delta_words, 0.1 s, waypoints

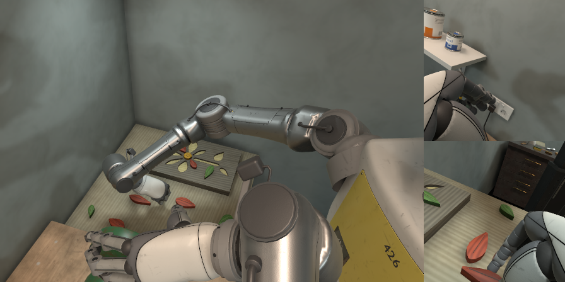R -102 967 712, 8 96 28, 97 0 -25, 6, tips 16 33 134, 17 64 135, 7 48 71, -11 45 62. L -68 410 251, -43 60 68, 84 0 54, 104, tips 9 10 133, 25 -112 135, 6 -113 135, -11 -113 131. Camera 1039, 6 69 72, 100 -9 0

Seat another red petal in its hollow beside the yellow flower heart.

R up 33 tipright 1 close 6t501510497i501490497m500500497r500500499 L near 1 tipaway 0
